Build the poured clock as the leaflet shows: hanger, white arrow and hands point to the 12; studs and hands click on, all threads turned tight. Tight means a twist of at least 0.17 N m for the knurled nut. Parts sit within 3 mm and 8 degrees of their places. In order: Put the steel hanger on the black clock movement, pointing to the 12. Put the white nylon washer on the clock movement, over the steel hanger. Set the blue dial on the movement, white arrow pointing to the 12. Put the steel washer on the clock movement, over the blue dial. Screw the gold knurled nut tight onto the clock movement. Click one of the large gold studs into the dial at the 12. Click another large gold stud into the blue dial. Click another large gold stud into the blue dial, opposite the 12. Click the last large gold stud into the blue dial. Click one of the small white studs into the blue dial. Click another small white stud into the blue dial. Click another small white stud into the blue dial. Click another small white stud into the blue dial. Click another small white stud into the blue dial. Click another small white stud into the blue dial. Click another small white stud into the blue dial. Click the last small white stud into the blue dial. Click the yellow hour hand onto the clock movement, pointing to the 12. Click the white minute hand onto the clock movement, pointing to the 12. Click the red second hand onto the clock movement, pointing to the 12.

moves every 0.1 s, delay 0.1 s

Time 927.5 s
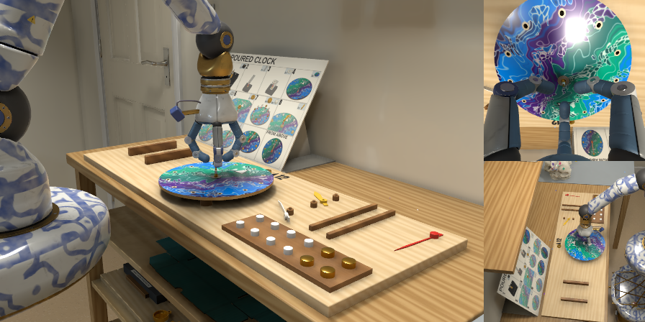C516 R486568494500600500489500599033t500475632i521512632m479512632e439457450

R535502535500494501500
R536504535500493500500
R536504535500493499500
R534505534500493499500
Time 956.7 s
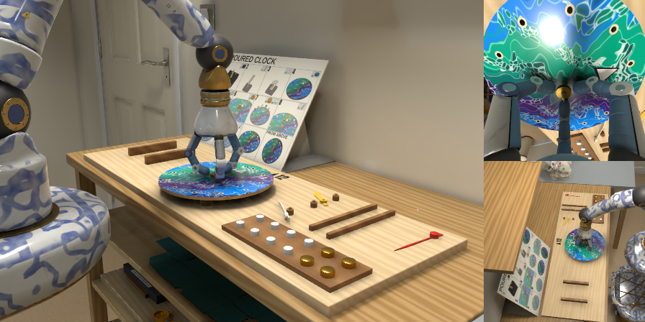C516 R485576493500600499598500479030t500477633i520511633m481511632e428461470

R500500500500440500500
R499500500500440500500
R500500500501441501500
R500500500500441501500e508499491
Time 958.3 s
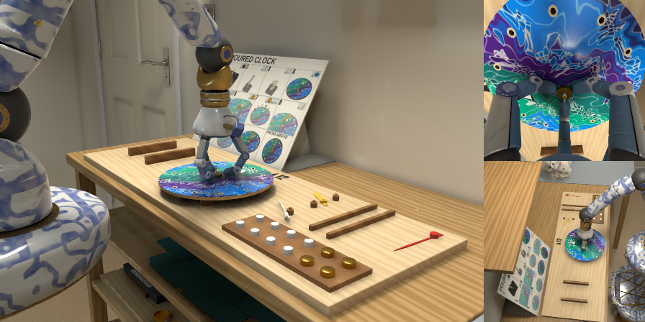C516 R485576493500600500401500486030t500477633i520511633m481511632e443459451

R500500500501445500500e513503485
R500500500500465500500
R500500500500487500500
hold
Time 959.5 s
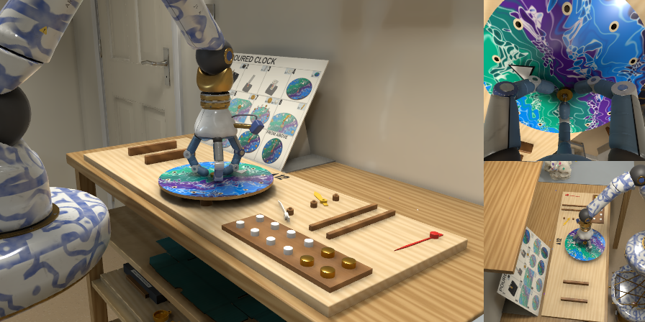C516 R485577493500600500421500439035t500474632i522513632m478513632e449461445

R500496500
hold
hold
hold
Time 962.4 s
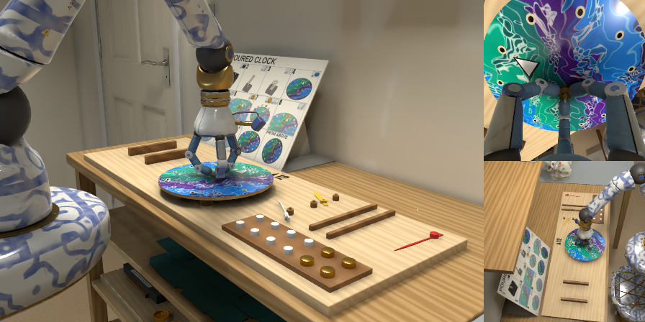C516 R486576493500600500429500429018t500484632i515509632m485509632e451461442

R500500500500513500500e501501499
R500500500500536500500
R500501499500553500500
R500501500500559500500
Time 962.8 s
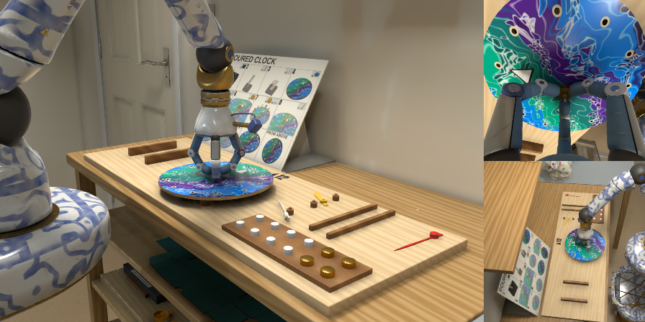C516 R486576493500600500410500457018t500484631i515508632m485509632e451461442

R500501500499560500500
R500500500499560500500
R500500500499559500500
R500501500499559500500
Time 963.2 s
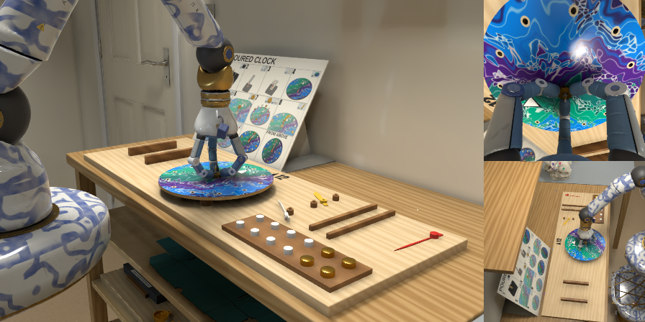C516 R486576493500600500409500542018t500484631i516508632m486509632e447460447

R500501500499559500500
R500501501499559499500t500501500i494499497m503497498
R500501501499560499500
R501501501500560500500
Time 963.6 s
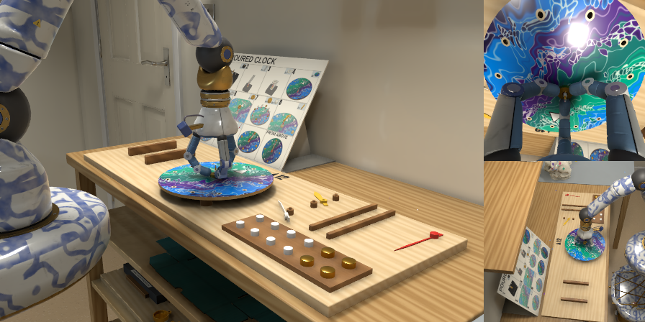C516 R485576493500600500473500596018t500483631i516508632m486509632e443459451

R501501500500559500500
R501501500499559500500
R501501501499560500500
R501501501499560499500
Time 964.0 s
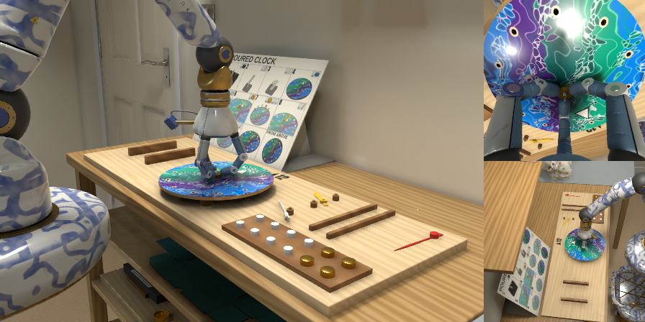C516 R485576493500600500557500582018t500483632i515508632m486508632e440459456

R501501500500559499500
R501501500500559499500
R501501500500559500500
R501501500499559500500
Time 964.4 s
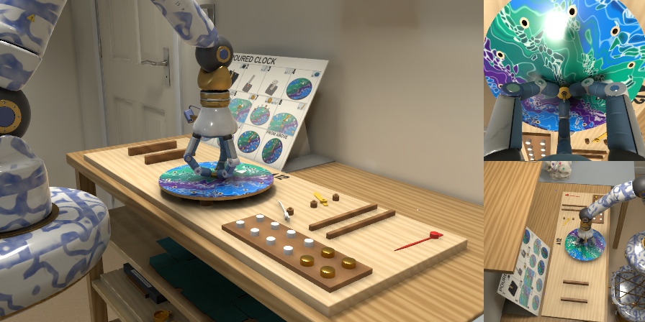C516 R485576493500600500600500510018t500483632i515508632m485508632e436459460

R501501500499560499500
R501501500499560499500
R501501500500560499500
R501501500500559499500
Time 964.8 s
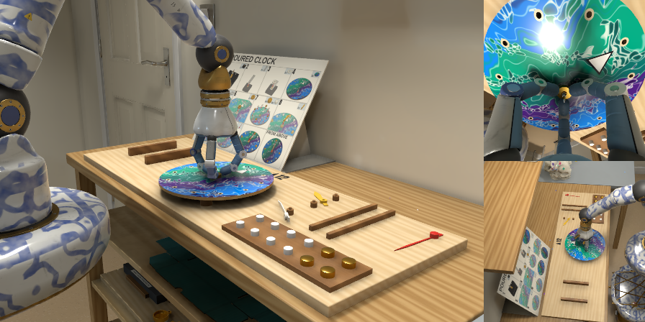C516 R485576493500600500571500430018t500482632i514508632m485508632e432460465

R501501500499559500500
R500501500499559500500
R500501500499560499500m504496497
R500501501500560499500t500503499i496499497m505494496e486508519
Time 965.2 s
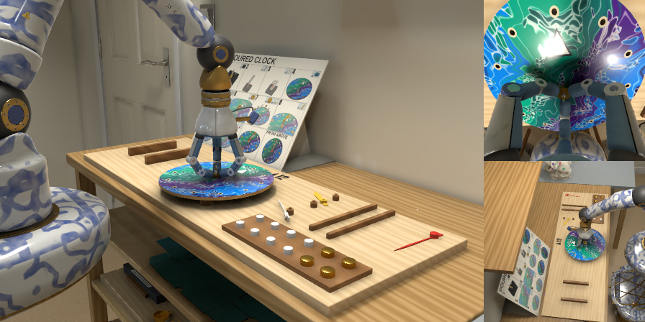C516 R486576493500600500492500400018t500483632i514508631m485510632e429461470

R500501501500559500500i495498497m505493495
R501501501500559500500t500504499m506491495
R501501501499559500500i493498496m506490494e485513522
R501502500499560500500t500504498i492498495m506488493e476525536
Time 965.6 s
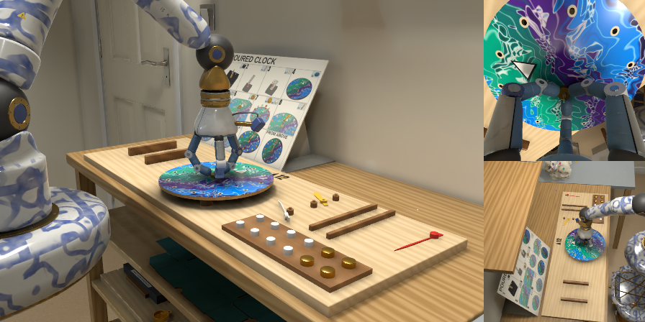C516 R485576493500600501419500442018t500483632i514507631m486512632e423464477

R501501501499547499500t500505498i491498495e474530539
R501501501499524499500i489498494m507489493
R501501501t500505497i487498493m509490492
Rt500505497i486498492m510490492
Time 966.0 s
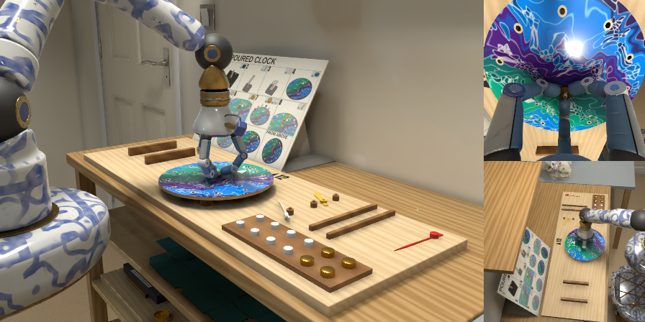C516 R485576493500600500400500492017t500485632i516506632m485509632e415473489

Rt500506496i485498491m511490491
Rt500503498i492499496m506495496e500503502
R501500501t500500501i499500500m501500500
R501500501500487500500t500499500i501500500m499500500e498504504
R501501500500465501500t500498500i501501500m498501500e501500500
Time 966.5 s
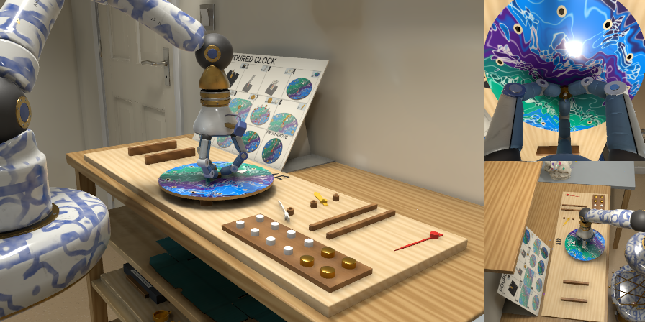C516 R485576493500600500400500492017t500485632i516506632m485509632e415474489

R500502500500449501500t500497500i502501500m497501500
R500501499500443501500t500496500i503502500m497502500
R499500499500442500500t500496500i504502500m497502500
R499500500500443500500i502501500
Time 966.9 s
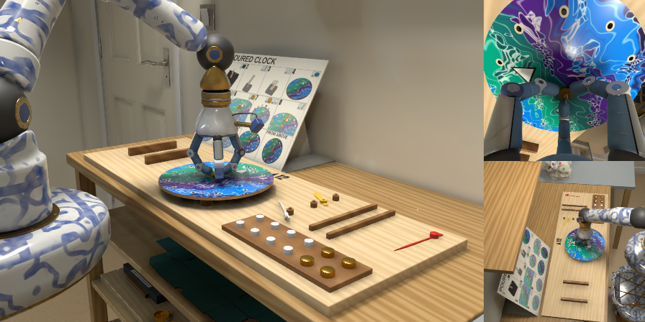C516 R486577493500600500425500434023t500482632i518508632m482510632e417471486

R500500500500443501500t500497500i501501500
R500500500501443501500i500502500
R500500499501443500500
R500499499500443500500
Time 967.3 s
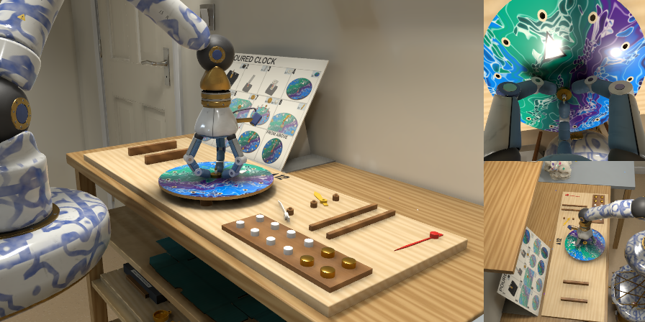C516 R486577493500600500500500400029t500478632i520509632m480511632e422466479

R500499500500456500500
R500500500500478501500
R500500500
hold
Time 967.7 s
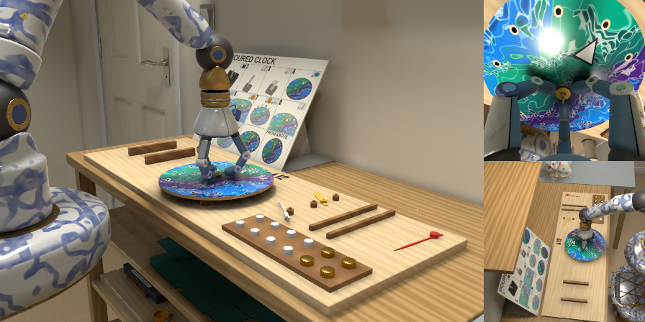C516 R485577493500600500558500419030t500477632i520511632m480511632e426463474

hold
hold
R499500500
hold
Ri499501500
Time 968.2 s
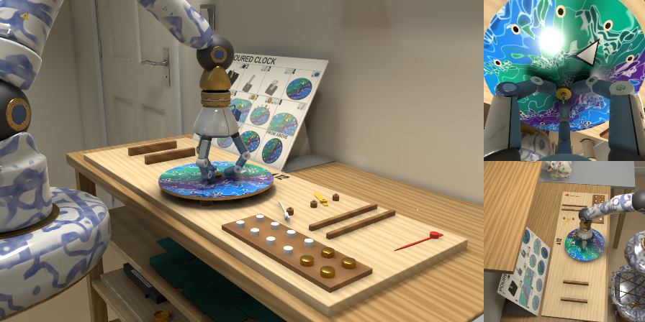C516 R485577493500600500557500418030t500477632i520511632m480511632e426463474

R500500500
hold
Rt500503500i498499500m502499500
Rt500505500i496498500m504498500
R500500500i496498500
Rt500504500i496497500m504498500
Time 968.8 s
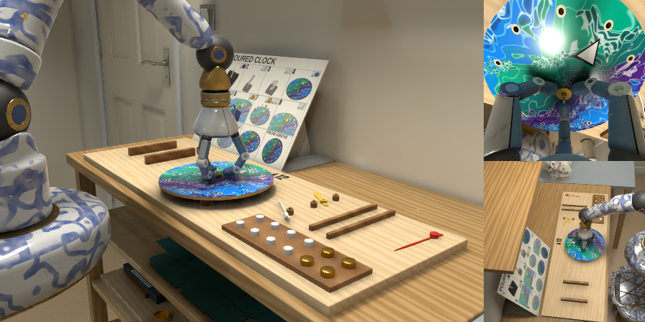C516 R485577493500600500557500418024t500481632i517510632m483510632e426463474

Rt500503500i496497500m504498500
Rt500503500i496497500m499500500
Rt500502498i496498497m504497497
Ri496498497m505497497
Rt500503498i496497497m506496497
hold
Rm505497498
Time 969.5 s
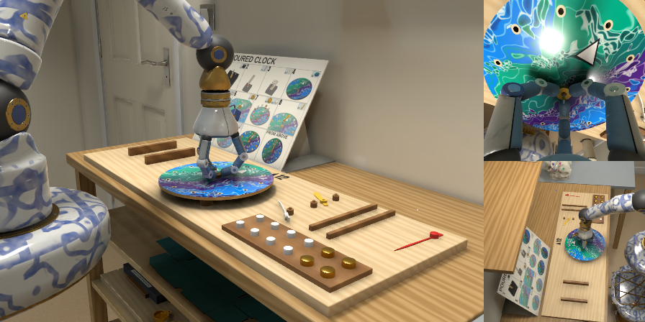C516 R485577493500600500557500418018t500483632i514508632m485509632e426463474

R500501500
R500502500
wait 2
R500502500500515499500
R500502500500529499500
R500502501500535500500
R501502501500536500500
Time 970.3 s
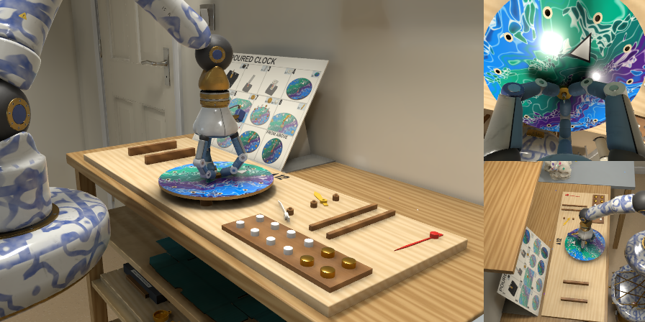C516 R485577493500600500540500408018t500483632i515507632m486511632e424464475

R501502500500537500500i494501498m502492498
R500502500500537500500
R500502500500536500500
R500502501499534500500i492501497m503491497
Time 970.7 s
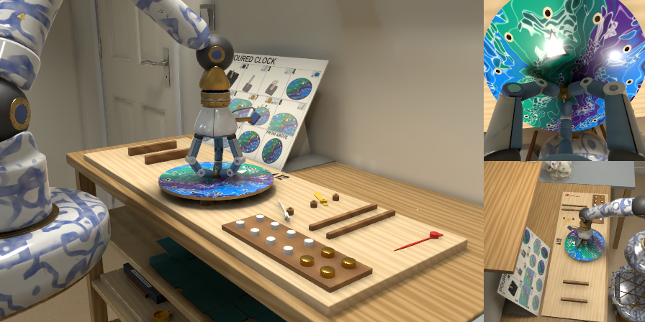C516 R485577493500600500489500401018t500484632i515506632m486511632e422466479

R500502501499522499500m504490495
R500502501500509499500
Ri494501498m503492496
hold
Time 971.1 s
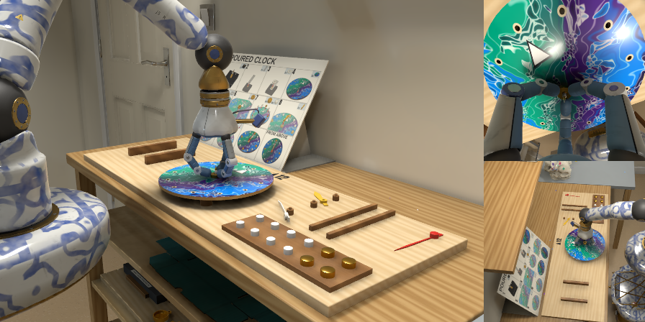C516 R485577493500600500458500409018t500483632i514507632m486511632e420467481

Rt500502499i496501499m503495498
R500501501t500501500i498500500m501498500
R500500501500497501500t500499500i501500500m500501500
R500501501500481501500t500498500i501501500m499501500
R500502500500463500500t500497500i502501500m498501500
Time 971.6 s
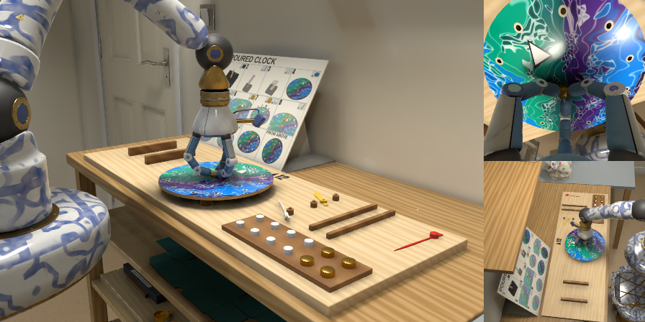C516 R485577493500600500468500405019t500483632i515508632m485511632e421467481

R500501500500454500500t500497500i503501500m497502500
R500500500500452500500t500496500i504501500
R500500500500453500500i504502500m498501500
R500500499500456501500m498500500e508495492
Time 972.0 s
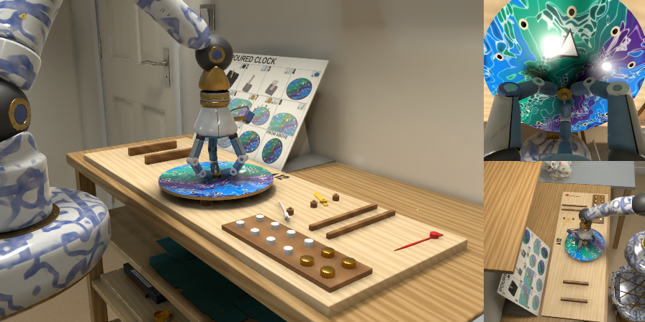C516 R485577494500600500527500404026t500479632i518509632m482513632e424464476

R500500500500472501500m498499500
hold
hold
Ri500501500
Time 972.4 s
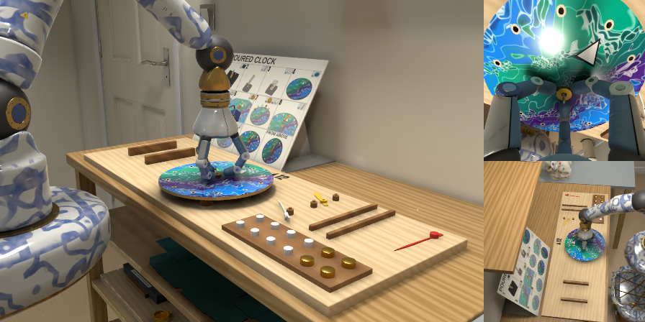C516 R485577493500600499557500418029t500478632i520510632m480512632e426463474

Rt500503501i498500501m502498501
Rt500505500i496499500m504497500
Ri496498500
Rt500504500i496498500m505497500
Ri496498500m504498500
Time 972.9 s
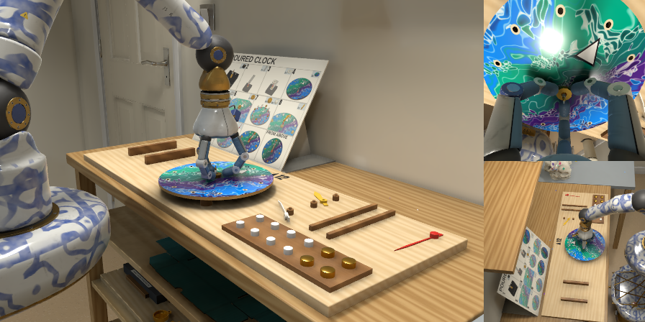C516 R485577493500600500557500418022t500482632i517510632m483510633e426463474

Rt500498500i496498500m500500499
Rt500502498i496498497m505497496
Rt500510493i487492490m514491489
R500500500t500513491i483490486m518489486
Rt500512492i484491487
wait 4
R500501500
hold
Rt500513492i483490486m519489485
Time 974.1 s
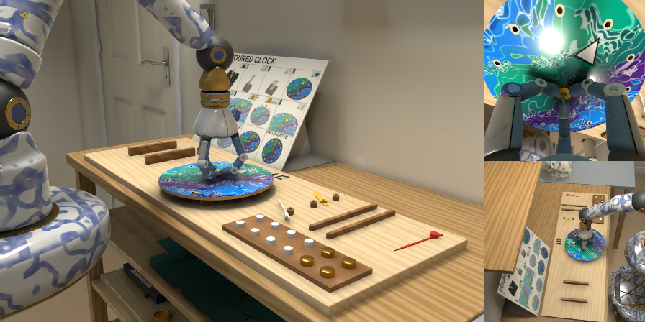C516 R485577493500600500557500418018t500483632i514508632m485509632e426463474

Rt500515490i481489484m521488483
Rt500516489i479488481m523487480
R500501500500502500500t500517488i478487480m524486479
R500501500500514500500
R500501500500527499500
R501501501500535499500
R501501501500537500500
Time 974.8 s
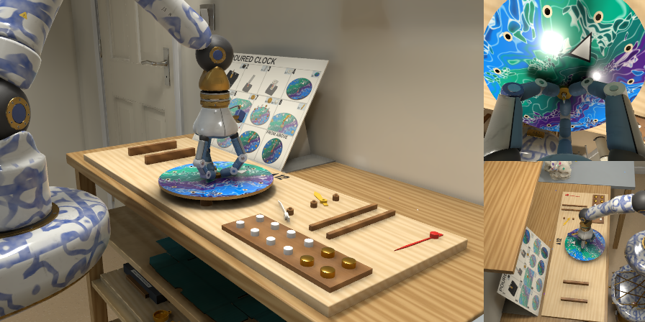C516 R485577493500600500540500408018t500483632i515507632m487510632e425463475

R502501501500537500500
R502501501500536499500i475490479m520482479
R502501501500536499500
R502501501500535500500
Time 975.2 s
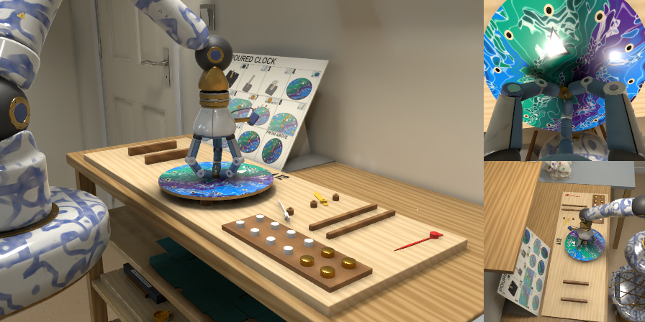C516 R485577493500600500489500401018t500483632i516506632m488512632e422465479

R502501501500523500500i474492479m519481479
hold
Rm518479479
hold
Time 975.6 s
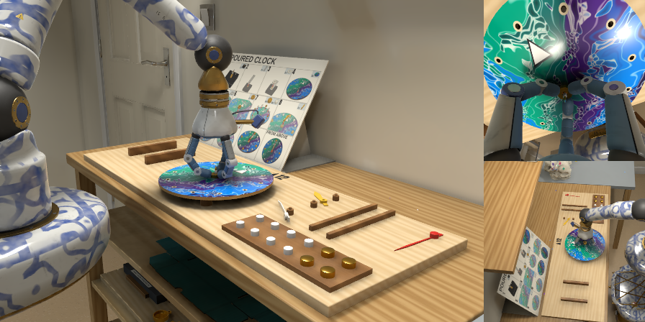C516 R485577493500600501458501409018t500483632i517506632m489513632e420467481

Rt500513491i480492485m517484484
R502500500t500505497i492498496m506493496
R502499500499498500500t500499500i500500501m500501500
R501500500499478500500t500498500i501501500m499501500
R501501500500456501500t500497500i503501500m499501499
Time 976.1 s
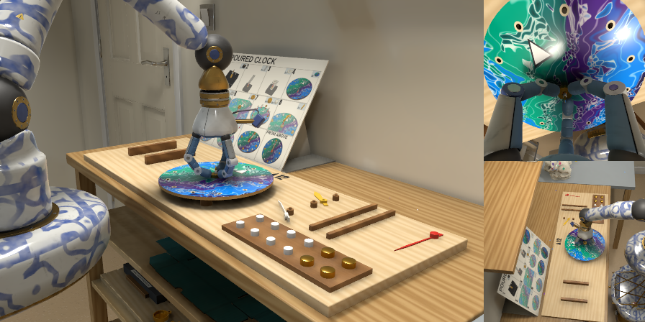C516 R485577493500600500463500407019t500483632i516506633m488514633e420467481

R501501500501445501500t500497500m498501499
R500500500500447500500t500496500i504503500m495501500e509493488
R499499500500467500500i502504500m494500501
R500500500500488500500t500498501m495498501
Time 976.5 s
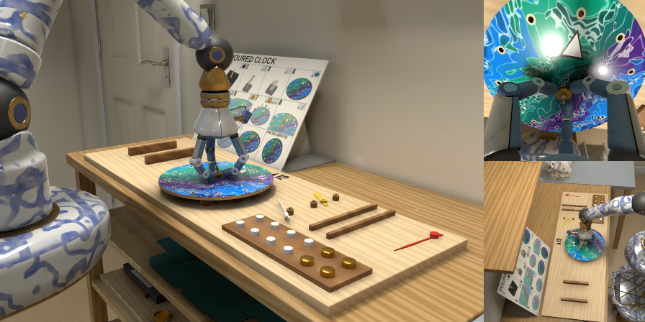C516 R485577494500600500535500406027t500479632i520508633m484515632e424464476

Ri500502500m497497500
hold
Rt500504500i497499500m502497500
Rt500506500i495498500m504497500
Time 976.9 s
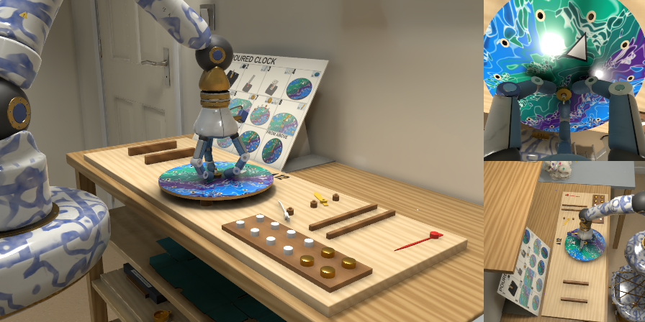C516 R485577493500600500538500408029t500478633i520510633m480512633e425464476

Ri495498500m504497500
Rt500504500i495498500m505497500
Rt500498500i495498500m500500499
Ri495497499m500500499
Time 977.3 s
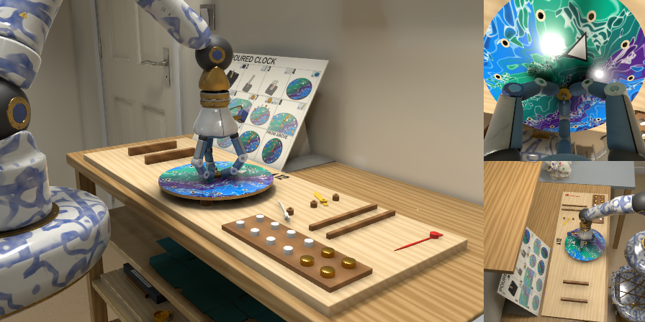C516 R485577494500600500538500408019t500482633i514508633m484510634e424463476

R500500500t500504497i495497496m506496496
Rt500511494i488493490m515492491
Rm514492491
R499500500t500510494i487493489m515491490
Rt500512492i484491486m518490487
R499501500t500513492i483491486m519489486
hold
Rt500514490i481489483m521488483
Rt500516489i479488481m523487481
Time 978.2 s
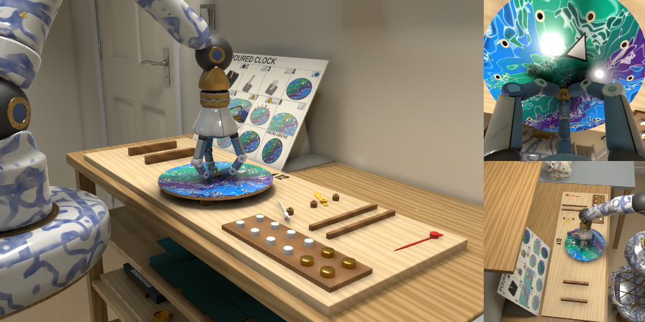C516 R485577494500600500538500408018t500483632i513508633m484509632e424463476

Rt500518487i477487478m525486478
hold
R499501500500501500500
R500501500500511500500
R500501500500522500500
R500501500500528500500
R500501500500529500500
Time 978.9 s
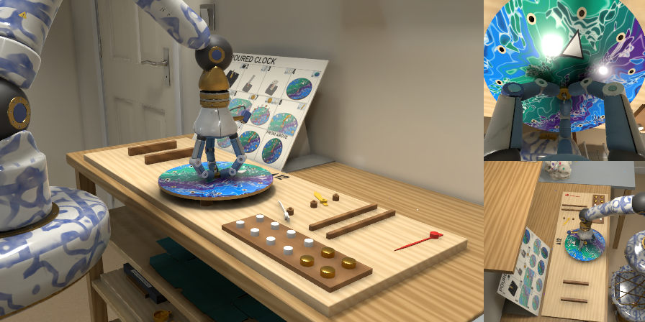C516 R485577493500600500524500403018t500483632i515506633m486510633e424464477

R500501500500529500500t500517487i474490478m521484478
R500501500500530500500
R500501501500530500500i472493477m520481478
R500501501500528500500
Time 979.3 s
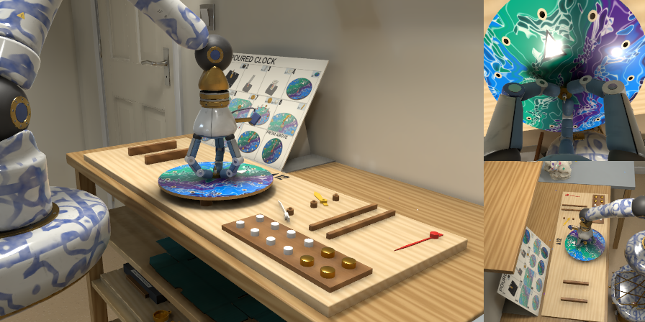C516 R485577493500600500482500402018t500484632i517503633m488514632e421466480

R500501500500518500500t500516488i471495477m518477478
hold
Rt500515490i470497477m516474478
hold
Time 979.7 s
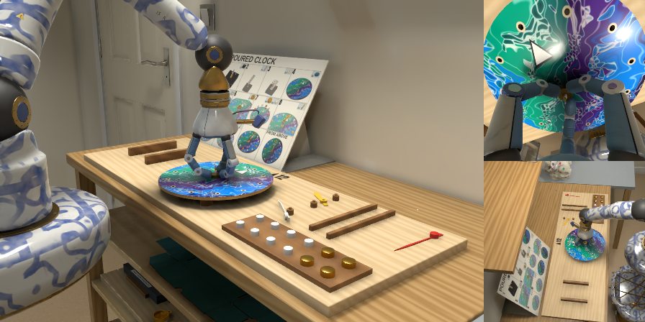C516 R485577493500600500458500409019t500485631i517502633m490517632e420467482

Rt500512493i475496482m515479483
R499500500t500504498i491498496m506493496
Rt500499500i501500500m500501500
Rt500498500i501501500m499501500
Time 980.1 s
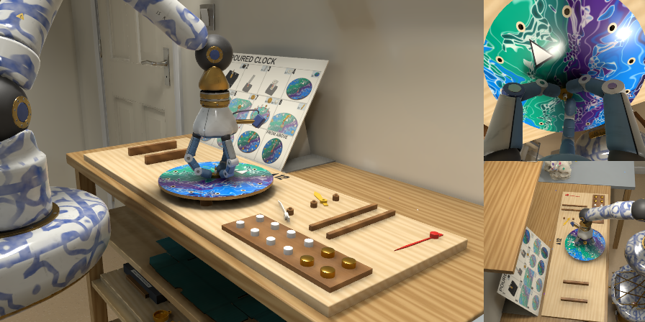C516 R485577493500600500458500409019t500484631i517502633m490517632e420467482

R500499500t500498500i502502500m497501500
R500497500t500497500i502502500m497502500
R500493500t500497500i503502500m496502500
R500485500t500497501i502505500m496498500
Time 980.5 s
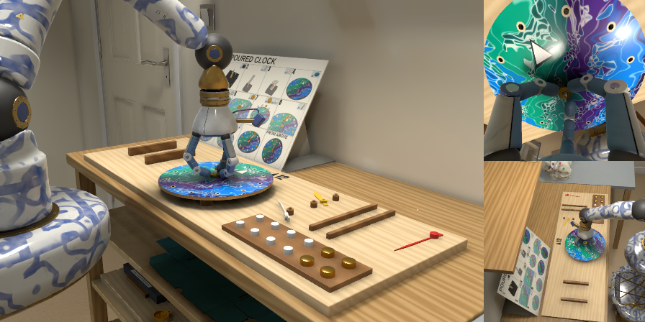C516 R485576493500600500458500409024t500482631i519503633m488518632e420467481

R501479498500499500500i500506500m495495500
R506477491500490500500i499505500m496494500
R511480482500479501500t500499501i499503500m497496500
R516489474500469501500i499502500m498497500
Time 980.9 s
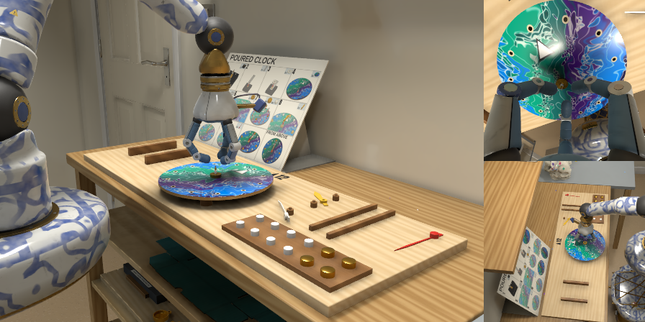C516 R486568491500600500467500406027t500479632i520509633m483513632e418463477

R518497470500462500500e518494484
R519501468500458500500
R519502468500458500500
R520501468500458500500
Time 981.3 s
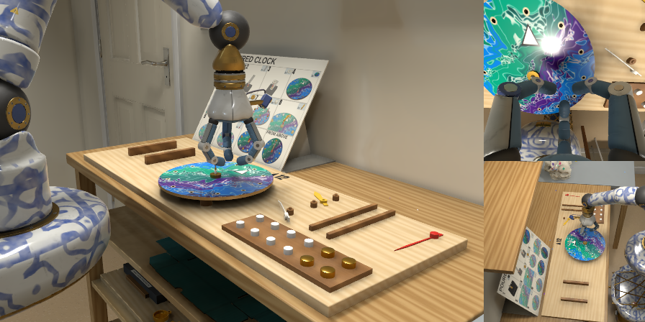C516 R494566478500600500522500402027t500478633i519511633m481511632e425460470

R520501468500458500500
R519501468500457500500
R519502468500457500500
R519501468500458500500
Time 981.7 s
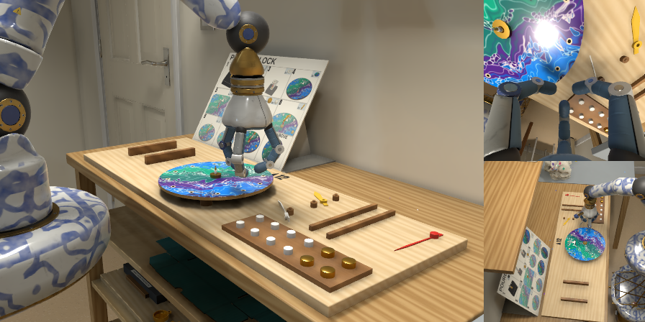C516 R502567464500600500575500434027t500478633i519511633m481511632e434459461

R520501468500458500500
R519501468500458500500
R519502468500458500500
R519502468500458500500
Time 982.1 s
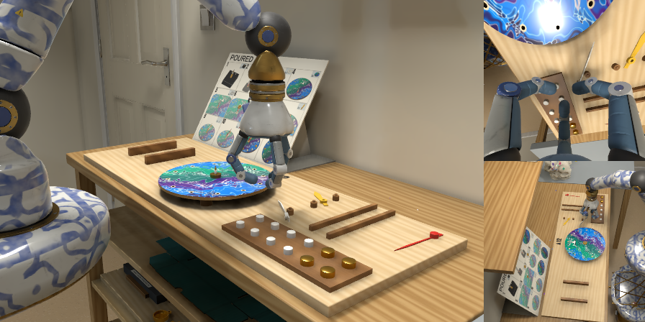C516 R510567451500600500599500489027t500478633i519511633m481511632e442459454

R520501468501458500500
R519501468501458500500e517506484
R519502468500457500500
R519502469500457499500
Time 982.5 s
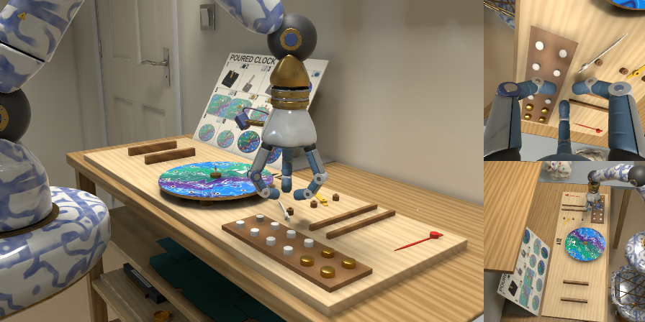C516 R518568437500600500587500549027t500478633i519511633m481511632e450461446

R519501468501458499500
R519501468501458500500
R520502469500458500500
R520502469500458499500
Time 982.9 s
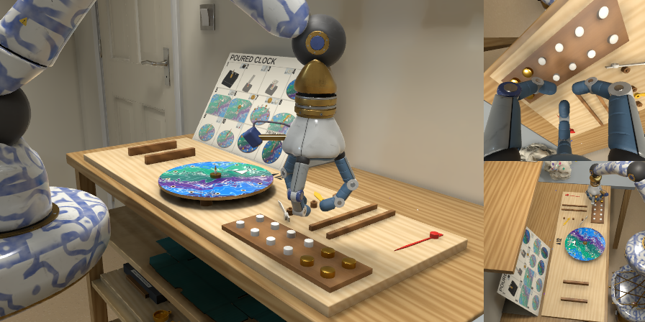C516 R526569423499600500542500591027t500478633i519511633m481511632e457464437

R519503468500460499500
R517506470500470499500
R515510474500482499500
R512510481500492499500
